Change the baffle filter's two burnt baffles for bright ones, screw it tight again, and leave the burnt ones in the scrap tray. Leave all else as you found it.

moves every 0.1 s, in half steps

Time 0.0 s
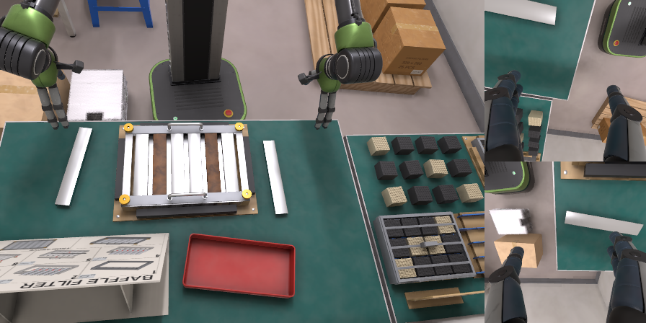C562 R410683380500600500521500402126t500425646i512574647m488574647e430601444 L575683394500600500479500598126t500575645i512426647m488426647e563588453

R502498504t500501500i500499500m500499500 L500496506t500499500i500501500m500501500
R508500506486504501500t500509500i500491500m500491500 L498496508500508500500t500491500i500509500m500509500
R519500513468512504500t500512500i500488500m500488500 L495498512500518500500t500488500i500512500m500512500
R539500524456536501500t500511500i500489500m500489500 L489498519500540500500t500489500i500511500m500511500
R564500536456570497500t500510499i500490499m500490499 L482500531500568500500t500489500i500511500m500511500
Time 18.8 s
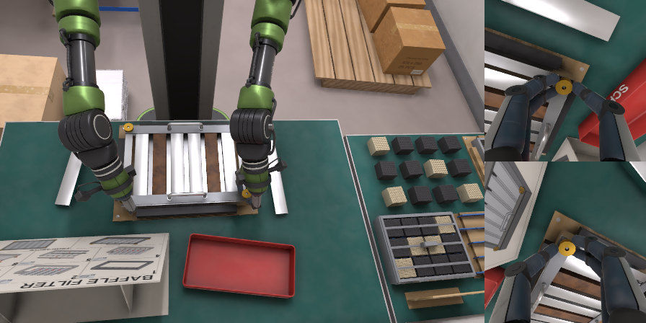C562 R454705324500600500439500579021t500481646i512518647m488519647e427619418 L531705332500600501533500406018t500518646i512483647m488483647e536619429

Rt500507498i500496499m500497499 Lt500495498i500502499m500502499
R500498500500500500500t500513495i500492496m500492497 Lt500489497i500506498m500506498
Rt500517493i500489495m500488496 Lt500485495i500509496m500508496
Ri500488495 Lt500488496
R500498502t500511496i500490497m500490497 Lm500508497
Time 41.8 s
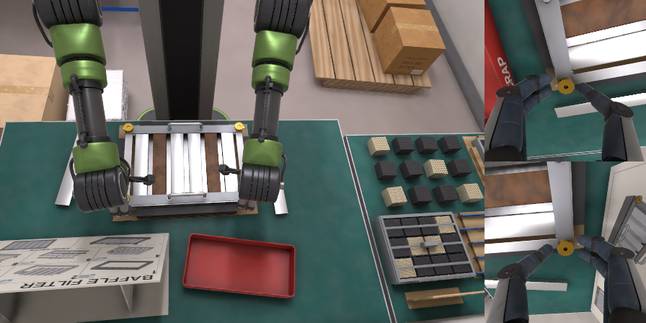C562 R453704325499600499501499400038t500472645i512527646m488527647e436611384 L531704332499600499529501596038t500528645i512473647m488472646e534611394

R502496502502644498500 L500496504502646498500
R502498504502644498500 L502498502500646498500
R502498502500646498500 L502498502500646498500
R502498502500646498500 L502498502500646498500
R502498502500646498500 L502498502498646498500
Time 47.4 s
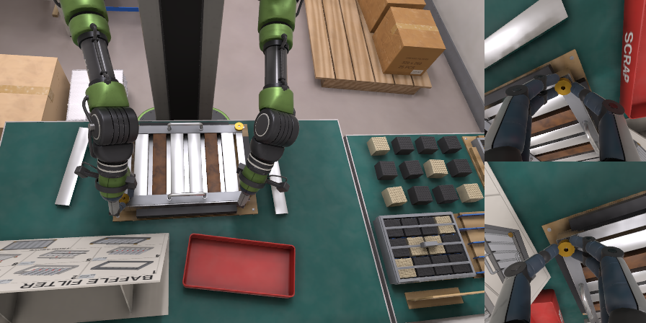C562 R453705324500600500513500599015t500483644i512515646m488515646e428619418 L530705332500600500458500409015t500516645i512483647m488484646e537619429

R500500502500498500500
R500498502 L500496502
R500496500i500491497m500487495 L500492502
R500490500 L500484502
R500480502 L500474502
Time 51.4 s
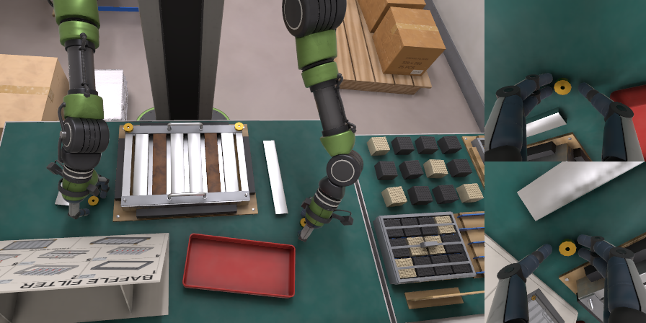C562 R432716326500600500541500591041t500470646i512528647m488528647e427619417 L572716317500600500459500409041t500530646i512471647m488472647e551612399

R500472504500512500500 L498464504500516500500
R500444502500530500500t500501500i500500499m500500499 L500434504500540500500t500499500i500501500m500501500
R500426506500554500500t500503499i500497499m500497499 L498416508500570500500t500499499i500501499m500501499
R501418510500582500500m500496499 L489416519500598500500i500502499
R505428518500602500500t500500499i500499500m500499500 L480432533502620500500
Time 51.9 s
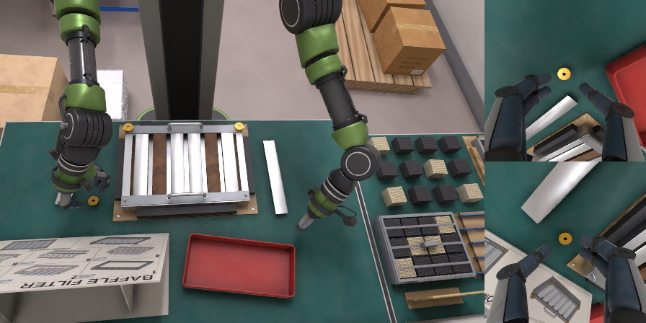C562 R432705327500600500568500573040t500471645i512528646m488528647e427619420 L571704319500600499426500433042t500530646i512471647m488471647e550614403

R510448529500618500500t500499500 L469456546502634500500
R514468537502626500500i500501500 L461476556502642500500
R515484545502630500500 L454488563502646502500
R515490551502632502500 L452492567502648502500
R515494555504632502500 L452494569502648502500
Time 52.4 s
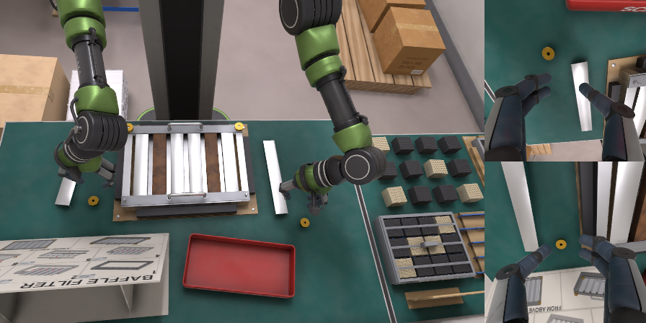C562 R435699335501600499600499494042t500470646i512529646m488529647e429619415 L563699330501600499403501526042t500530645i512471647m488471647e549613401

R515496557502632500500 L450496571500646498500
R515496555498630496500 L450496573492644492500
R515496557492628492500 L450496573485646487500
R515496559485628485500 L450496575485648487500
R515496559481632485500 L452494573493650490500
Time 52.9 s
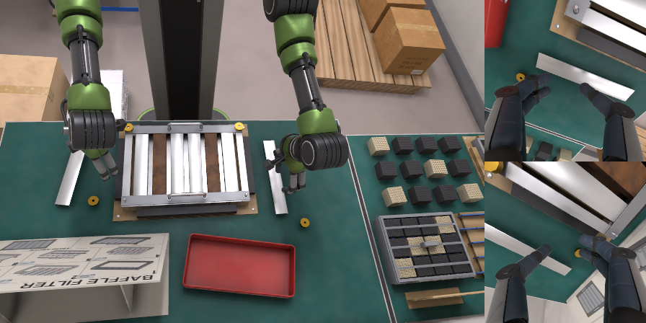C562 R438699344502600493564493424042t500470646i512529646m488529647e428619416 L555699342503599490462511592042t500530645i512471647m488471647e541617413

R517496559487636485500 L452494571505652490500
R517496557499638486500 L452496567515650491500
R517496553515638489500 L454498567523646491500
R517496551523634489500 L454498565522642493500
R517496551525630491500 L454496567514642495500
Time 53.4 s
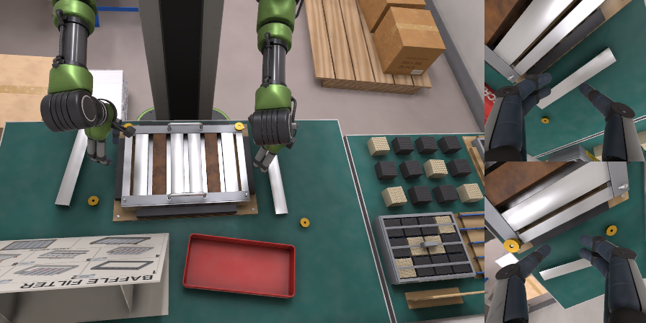C562 R442698356500600492465492407042t500470646i512529646m488529647e426619426 L544698357499600498569502573042t500530645i512471647m488471647e536619427

R517496553520628493500 L454496569508644496500
R519496557514628495500 L454494573502646498500
R519496559506630496500 L456494574500646498500
R519496557502632496500 L456496572500646500500
R519496557500632498500 L456496570500646500500
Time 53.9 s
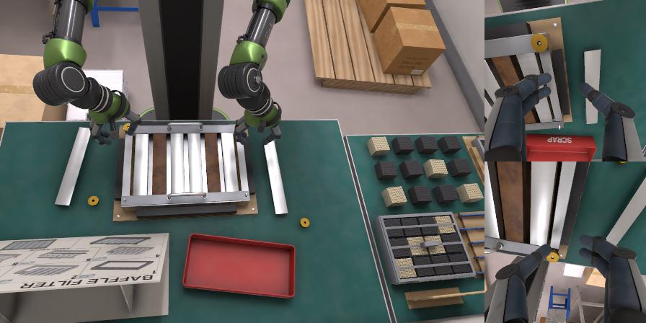C562 R445698367499600500405499470042t500470646i512529646m488529647e426617442 L534698371500600501598500479042t500530645i512471647m488471647e542617450

R517494553500632498500 L454496567500646500500
R515496551500630498500 L456498566498644502500
R513502545498626500500 L461502560498640502500
R510506535498610500500 L467506548498626502500
R507508520496586500500 L476508531498600502500
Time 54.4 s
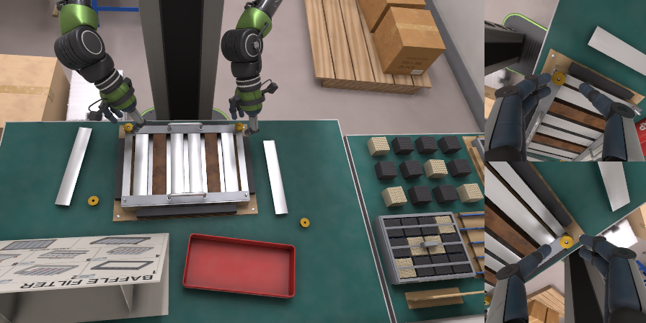C562 R448698376499600502415499553042t500470646i512529646m488529647e420610462 L526698383501600501538500407042t500530645i512471647m488471647e556610468

R504508508496556498500 L487510515498568502500
R502506502498530498500 L494506504498538502500
R500504500498514500500 L498504500
hold
hold
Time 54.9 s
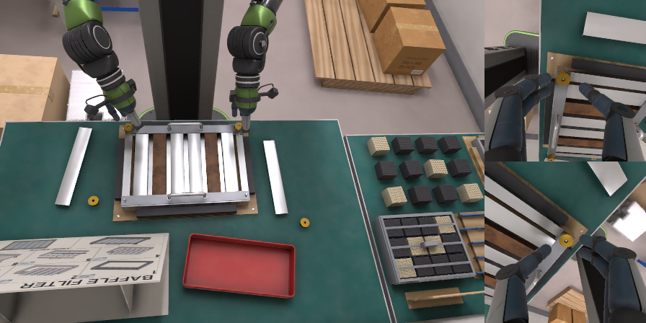C562 R449699377500600500427500568042t500470646i512529646m488529647e415608465 L525699384501600499515499401042t500530645i512471647m488471647e556608472

hold
hold
hold
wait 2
R500500496
hold
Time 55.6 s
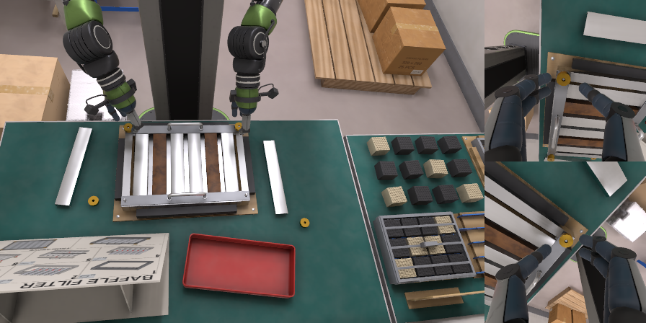C562 R449699377500600500427500568042t500470646i512529646m488529647e415608465 L525699384500600499516499401042t500530645i512471647m488471647e556608472

hold
hold
R498508500t500502500i500498500m500499500 L500508502502500500500t500498500i500502500m500502500
R498516500500502500500t500506498i500496499m500495499 L500516502t500494499i500505499m500505499
R498526498500504500500t500502500i500498500m500499500 L500526502t500498500i500502500m500502500
R500534498500506500500t500508498i500494499m500493499 L500534502t500492498i500507499m500507499
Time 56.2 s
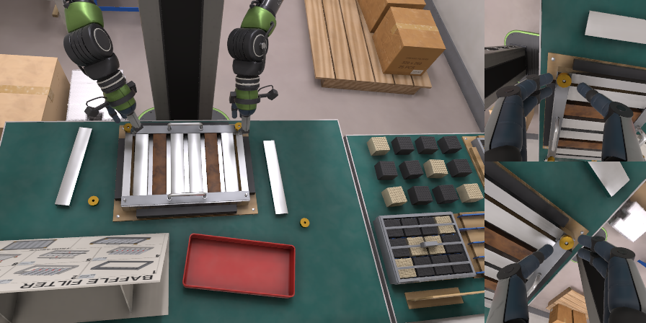C562 R448701376500600500427500569036t500473645i512527646m488526646e415609464 L525701384500600500516500401036t500526645i512474646m488473646e556608472

R500530498t500498501i500500501m500501501 L498530502t500502500i500499500m500499500
R500524500 L498524502
Rt500496501m500503500 Lt500504501
Rm500502500 L500506500t500502501
R500502500i500501500
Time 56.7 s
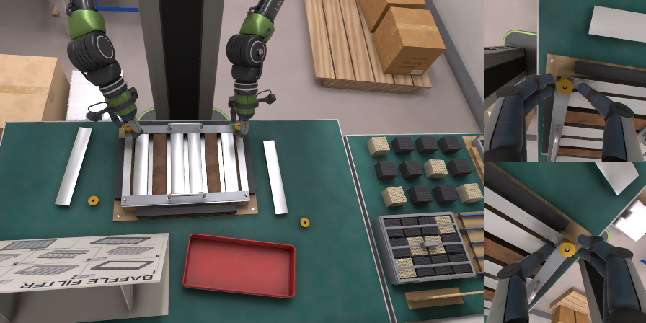C562 R448705376500600500429500570037t500472645i512526647m488527647e415609462 L525705384500600500516500401038t500528645i512473646m488473646e555609470

Rt500504500i500495500m500496500 Lt500497500i500504500m500503500
Rt500505500i500494500m500495500 Lt500495500m500504500
Rm500495500 Lt500495500i500504500
Rt500505500i500494500m500495500 Lt500495500i500504500m500504500
Rt500505500i500494500m500495500 Lt500495500i500504500m500504500
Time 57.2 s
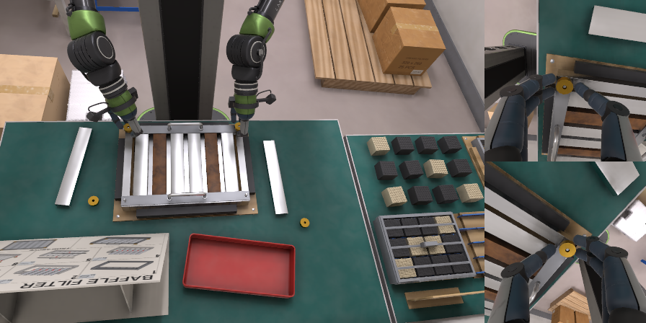C562 R448706376500600500429500570025t500478645i512520647m488521647e415610462 L525706384500600500516500401028t500522645i512478646m488477646e555609470

Rt500505500i500494500m500495500 Lt500495500i500504500m500504500
Rt500505500i500494500m500495500 Lt500495500i500504500m500504500
Rt500505500i500499499m500500499 Lt500501500i500504500m500504500
Rt500505500i500500499 Lt500501500i500504501m500504501
Rt500508496i500491496m500491497 Li500504500m500504500
Rt500517492i500482494m500483495 Li500499500m500504500
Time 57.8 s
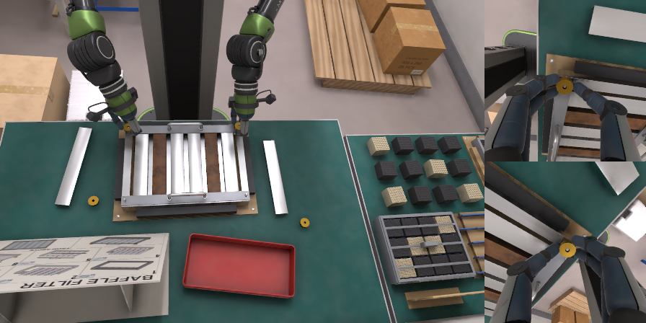C562 R448706376500600500429500570018t500483646i512518647m488520646e415610462 L525706384500600500516500401021t500521646i512483647m488483647e555609470

Rt500524487i500476490m500476491 Lm500505500
Rt500523488i500478491m500478491 Lt500494498i500505498m500504499
Lt500484494i500513496m500511496
Lt500483494i500514496m500512495
Lt500483493i500514495m500513494
Lt500483493i500515494m500513494
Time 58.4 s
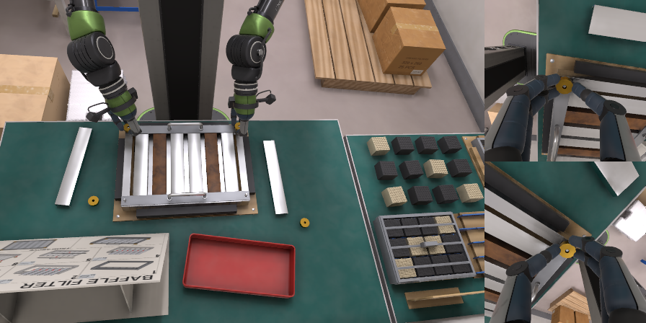C562 R448706376500600500429500570014t500485644i512514646m488518646e416610462 L525706384500600500516500401015t500518645i512484646m488486646e555609470

hold
Lm500512495
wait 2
R502498504500470500500 L502500500500468502500
R502498504500436500500 L502500502500434502500
R502498506500400500500 L504500502500400500500
R502498504500376498500i500485493 L504498502500378500500t500482492i500516494m500512495
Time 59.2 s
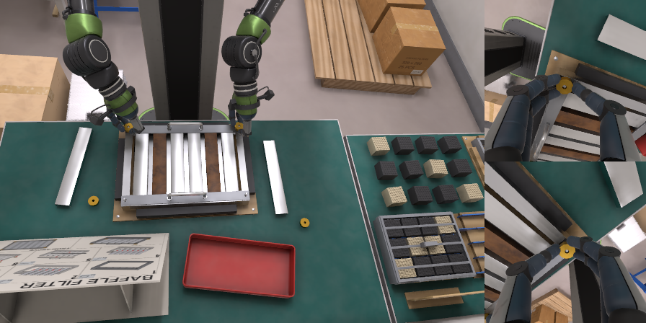C562 R448706376499600500413499548012t500485644i512511645m488517646e420611460 L525706384499600501543501410015t500518645i512485646m488487646e557610466

R502498506500362498500 L502498502500364498500t500480491i500517493m500514494
R502498506500356496500 L502498502500358498500t500481492i500516494
R500498506502356498500 L500498502500356498500t500481491i500516493m500515493
R498498506502356498500 L500498502500356498500t500479490i500518492m500517492
R496498506502356500500 L500498502502356498500t500477489i500519492m500518492
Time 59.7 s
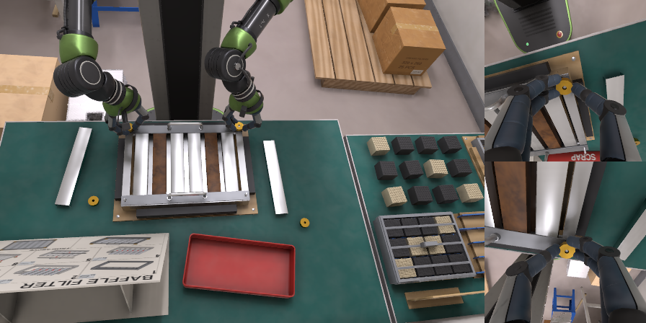C562 R449706377500600499411499455012t500484644i512510645m488517646e423616448 L526706385498600499599502485014t500517644i512486646m488486646e551615455

R494498504502354500500 L498498504502356498500
R494498504502354502500 L498498504502356498500
R494498504502356502500 L498498504502356500500
R492498502500356502500t500524488i500487495 L498498502500356502500t500480491i500518493m500516493
R492498502498356502500 L498498502498356502500t500484494i500515495m500513495
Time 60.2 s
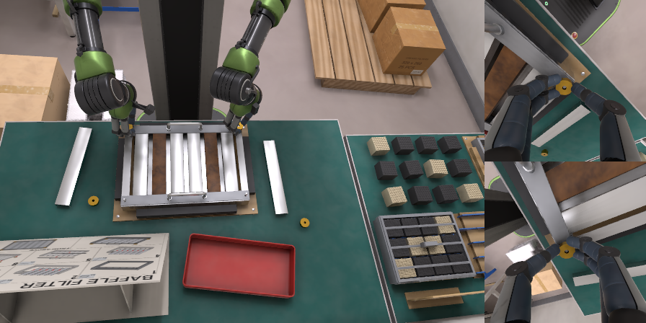C562 R449706377501600499491499400012t500484644i512510645m488517646e422618437 L525706385499600498565502576014t500517644i512486646m488486646e543618448

R492498500498354502500 L498498502500356500500t500485494i500514495m500512495
R492498498500354504500 L498498502504356500500t500484494i500515494m500513495
R494498496502354504500 L496498500506356500500t500481492i500517493m500515494
R494498494502356504500 L496498500504356502500t500479490i500519491m500518492
R496498492500356504500 L496498500502356502500t500478489i500520491
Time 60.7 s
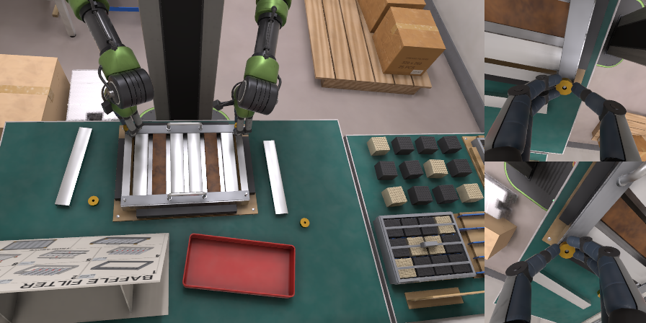C562 R448706378501600500580499439012t500485644i512511646m488517646e418618435 L525706385501600499470501596014t500517644i512486646m488486646e538618449

R496498492498354504500 L496498500502358502500i500519491
R498498492498354502500 L496498500502358500500
R501498490498354502500 L498498498500356500500t500481491i500517492m500517493
R503498490498354500500 L498498498500356500500t500480491i500518492m500518492
R503498490496354500500 L498498498500356502500t500479490i500519491m500519492
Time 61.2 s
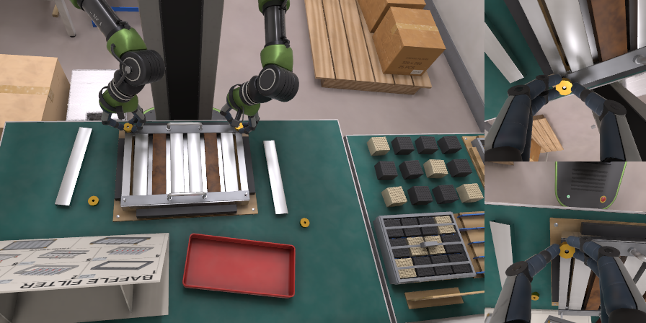C562 R447706378500600501594499535012t500484644i512511646m488517646e409616440 L525706385502600500403502526013t500517644i512486646m488486646e534615459

R504498492496354498500 L498498498498356502500
R506498494496356498500 L500498498498358502500
R508498494496366498500 L500498498498370500500
R508498496496384498500t500518492i500490496m500484494 L500498498498386500500t500484493i500515494m500515494
R508498496494410498500t500506498i500497499m500494499 L500498498496414502500t500494498i500505498m500505498
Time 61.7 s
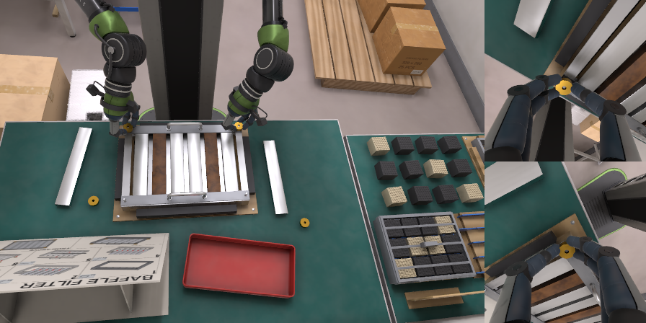C562 R447706377500600502526498596012t500484644i512511646m488517646e401611451 L525706385501600502423502437014t500516644i512486646m488486646e535611471

R508498496494436498500t500499500i500501500m500501500 L500498498496440502500t500501500i500499500m500499500
Rt500498500i500502500m500502500 L500498498496466500500t500502500i500498500m500498500
R508498496498482498500t500498500i500503500m500504500 L500498498498484500500t500503500i500498500m500498500
Rt500497500i500504500m500504500 Lt500504500i500497500m500497500
R506498498t500490500i500515500m500509500 Lt500509501i500490500m500490500
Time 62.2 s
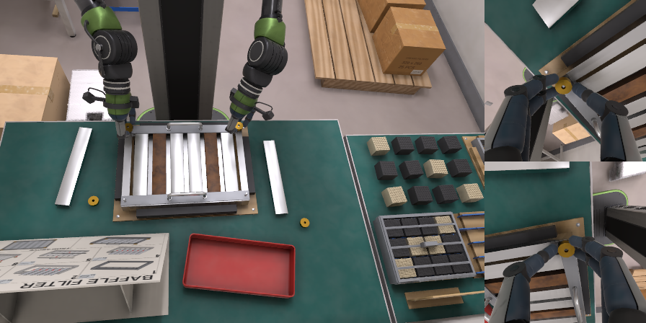C562 R447705377500600500498500600020t500480645i512515646m488521646e402610455 L525705384500600501443500418021t500520644i512481647m488482646e539609474

Rt500490500i500516500m500506500 Li500489500m500488500
Rt500494500i500516499 Lm500492500
R500500500498500500500i500506500m500502500 Li500497500m500497500
Ri500499500
L502502502
